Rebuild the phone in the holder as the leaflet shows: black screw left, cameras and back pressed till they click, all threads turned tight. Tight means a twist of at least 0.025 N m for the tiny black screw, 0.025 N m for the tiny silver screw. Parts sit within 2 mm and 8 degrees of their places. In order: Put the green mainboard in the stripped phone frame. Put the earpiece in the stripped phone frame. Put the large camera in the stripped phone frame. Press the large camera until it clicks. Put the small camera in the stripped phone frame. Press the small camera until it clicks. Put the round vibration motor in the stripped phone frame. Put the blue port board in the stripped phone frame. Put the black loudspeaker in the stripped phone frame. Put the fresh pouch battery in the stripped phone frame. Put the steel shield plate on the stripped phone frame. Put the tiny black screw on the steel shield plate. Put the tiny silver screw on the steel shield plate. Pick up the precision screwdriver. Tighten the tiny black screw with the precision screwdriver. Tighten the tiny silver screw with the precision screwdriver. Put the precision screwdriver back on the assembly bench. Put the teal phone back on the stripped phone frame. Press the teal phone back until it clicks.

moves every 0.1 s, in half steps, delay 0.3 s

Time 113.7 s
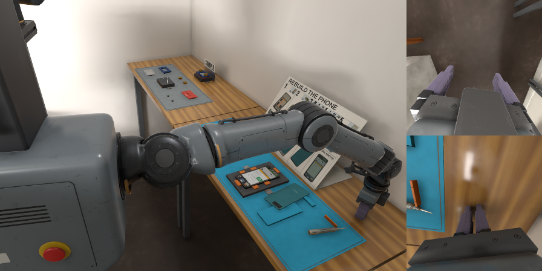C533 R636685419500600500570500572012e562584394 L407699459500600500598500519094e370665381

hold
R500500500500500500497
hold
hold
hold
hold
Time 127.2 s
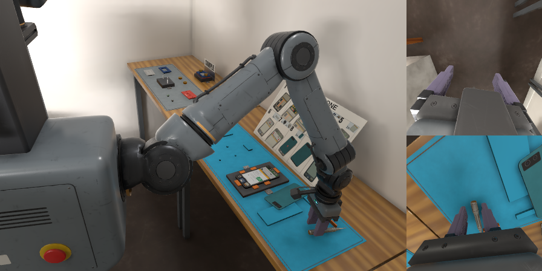C533 R590679400500600500485500599034e545546401 L407700459500600500598500519094e370666381

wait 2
R500510500500500500497
R500522500500500500496
R498524498
R500518498
R500512500500500500497
R500506502
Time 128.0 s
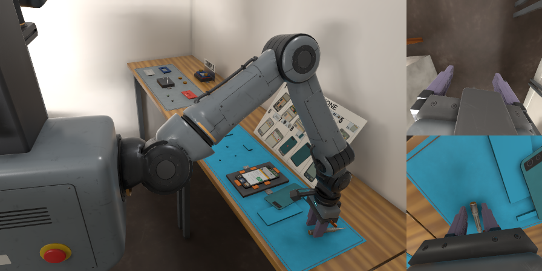C533 R590682400500600500485500599034e546548401 L408700459500600500598500519094e370666381

hold
R500500500
R500500500500500500497
hold
R500500500500500500497
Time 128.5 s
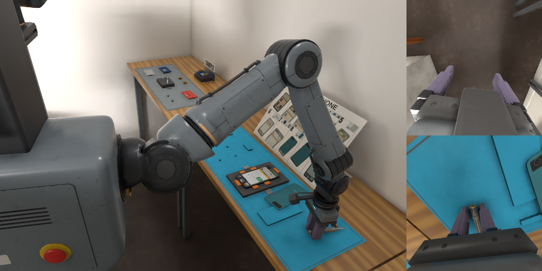C533 R590685400500600500485500599027e548550401 L408700459500600500598500519094e370666381

hold
R500500500500500500497
hold
R500500500500500500497
hold
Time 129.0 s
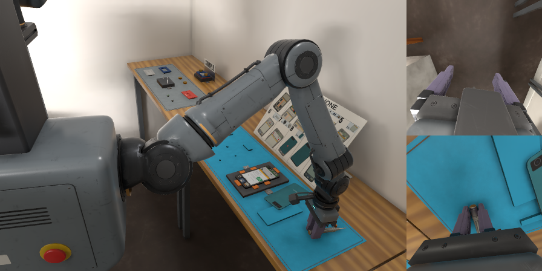C533 R590685400500600500485500599021e548550401 L408700459500600500598500519094e370666381

R500500500500500500497
hold
hold
R500500500500500500496
R500500500500500500509
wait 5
R500478500
R500450502500502500500
R501420514502512498500
